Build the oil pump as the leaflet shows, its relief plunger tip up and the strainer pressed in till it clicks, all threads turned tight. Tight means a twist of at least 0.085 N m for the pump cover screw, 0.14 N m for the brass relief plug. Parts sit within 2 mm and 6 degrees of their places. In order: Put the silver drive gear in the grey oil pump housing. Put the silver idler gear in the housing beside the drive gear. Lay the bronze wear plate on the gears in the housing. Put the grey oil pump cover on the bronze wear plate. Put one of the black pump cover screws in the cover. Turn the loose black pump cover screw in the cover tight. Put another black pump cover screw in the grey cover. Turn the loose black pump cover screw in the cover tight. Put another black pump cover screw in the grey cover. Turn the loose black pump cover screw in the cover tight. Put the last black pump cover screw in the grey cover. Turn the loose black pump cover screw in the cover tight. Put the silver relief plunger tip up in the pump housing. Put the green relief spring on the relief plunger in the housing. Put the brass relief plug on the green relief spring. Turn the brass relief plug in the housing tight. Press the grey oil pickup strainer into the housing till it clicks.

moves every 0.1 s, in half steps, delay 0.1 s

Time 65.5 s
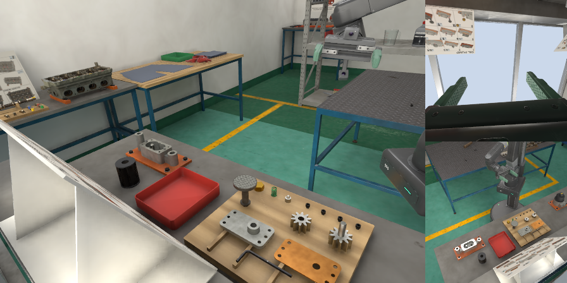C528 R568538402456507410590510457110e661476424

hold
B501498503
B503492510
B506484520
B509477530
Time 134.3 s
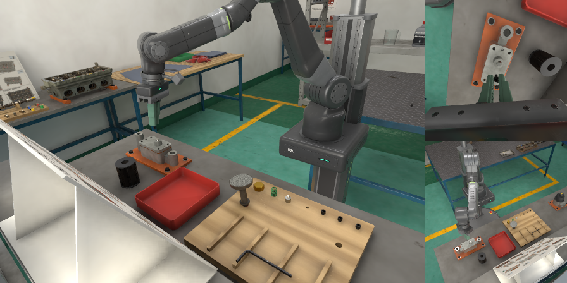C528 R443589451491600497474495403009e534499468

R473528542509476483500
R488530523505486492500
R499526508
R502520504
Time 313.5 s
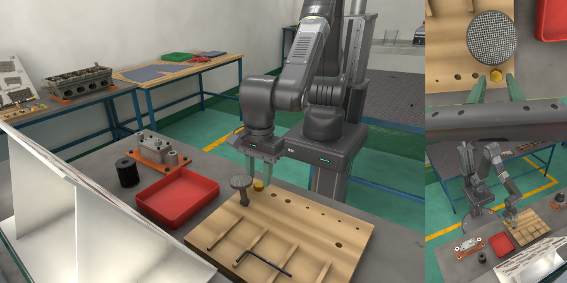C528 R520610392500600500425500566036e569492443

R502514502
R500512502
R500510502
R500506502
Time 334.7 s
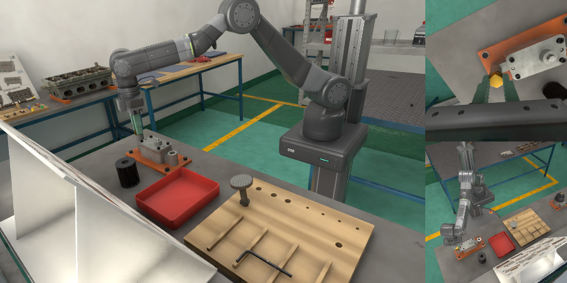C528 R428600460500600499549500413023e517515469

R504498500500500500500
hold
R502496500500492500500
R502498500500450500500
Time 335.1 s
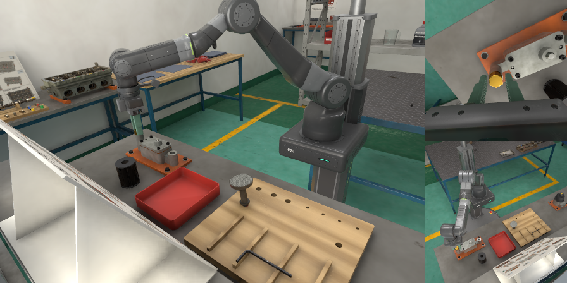C528 R428600460500600499548500412033e517515469

R502498502500406500500
R504498502500386500500
R504498500498382500500
R502498500498382500500
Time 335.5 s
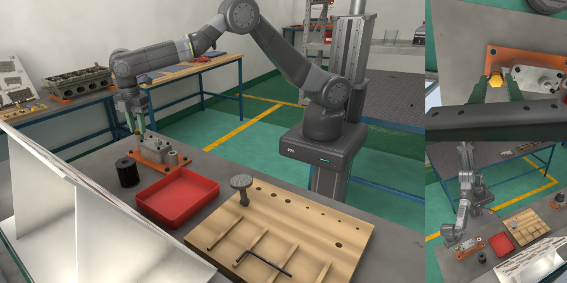C528 R428600460500600499597500474033e517515469

R502496500500382500500
R504498500500382500500
R504498500498382500500
R502498502498382500500
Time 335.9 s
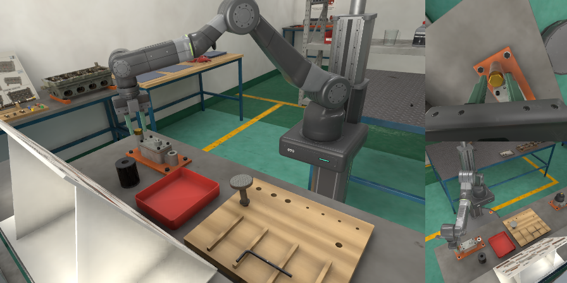C528 R428600460501600500581500559033e517516469

R502496502498382500500
R502498500500382500500
R502498500500382500500
R504498500500380500500
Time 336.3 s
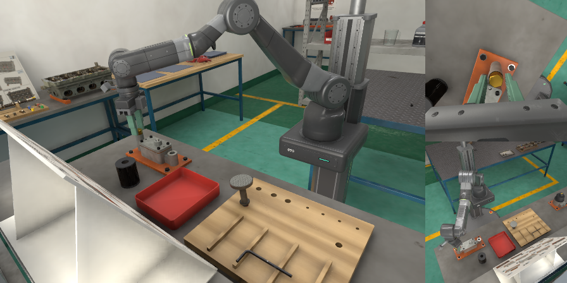C528 R428600460501600500504500600033e517516469

R504498502498390500481
R504498500500432500500
R502498500500476500500
hold
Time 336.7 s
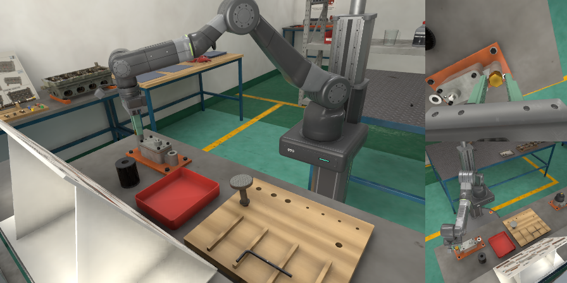C528 R428600460501600500452500588023e517516469

hold
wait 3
R502498500500548502500
R502498500500596502500
R502498500500612500500
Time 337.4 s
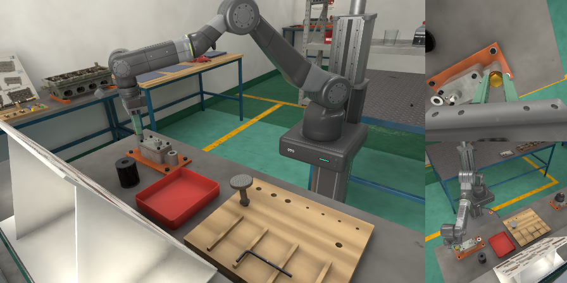C528 R428600460501600500476500597023e517516469

R502498500502612500500
R502496500502612500500
R502496500502614500500
R502496500502614500500
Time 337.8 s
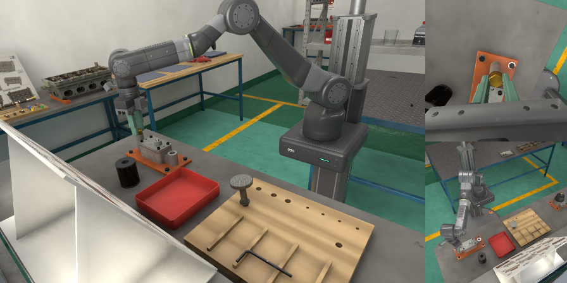C528 R428600460501600499557500582023e517516469

R502496500502614500500
R502496500502614500500
R502496500502612500500
R502496500502612500500
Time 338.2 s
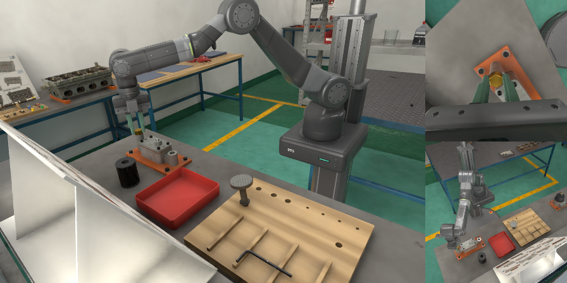C528 R428600460500600499600500510023e517515469

R502496500502608500500
R502496500502586500500
R502496500502558500500
R502496500500534500500
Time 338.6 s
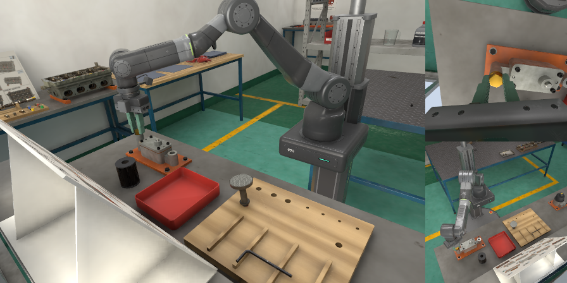C528 R428600460500600499582500443023e517515469

R502496500500520500500
R502496500500514500500
R502496500500514502500
hold
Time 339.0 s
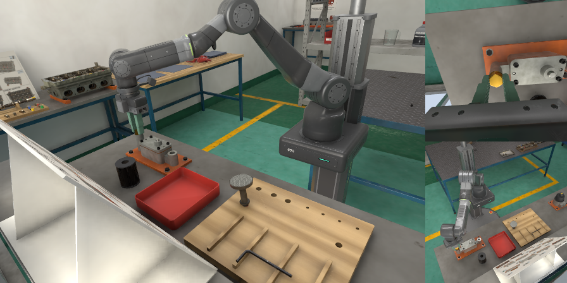C528 R428600460500600499575499433023e517516469

R504496502500506500500
hold
hold
R504496502500504500510
hold
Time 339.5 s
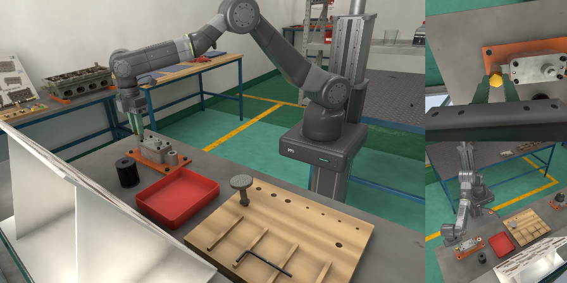C528 R428600460500600500573500431023e517515469

hold
hold
hold
hold
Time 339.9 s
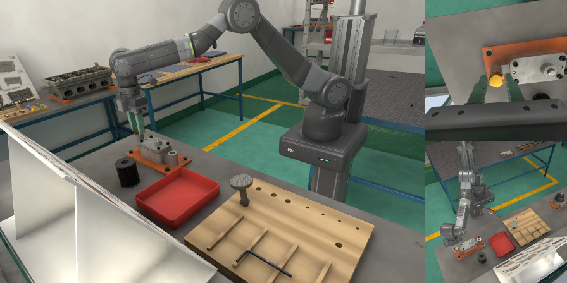C528 R428599461500600500572500430033e517515469

hold
R502482500
R504464498500498502500
R513458489500488506500
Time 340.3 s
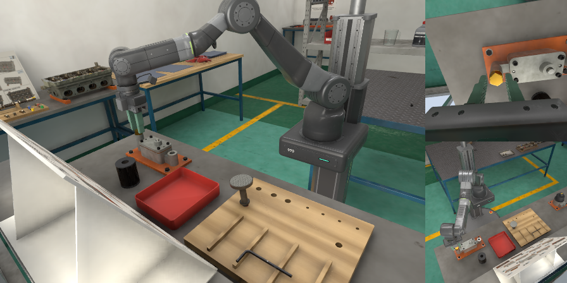C528 R428596460499600500572500431033e518514469

R524462476501474512539
R535468463501458518500
R545476453504446524500
R548484448504440526500
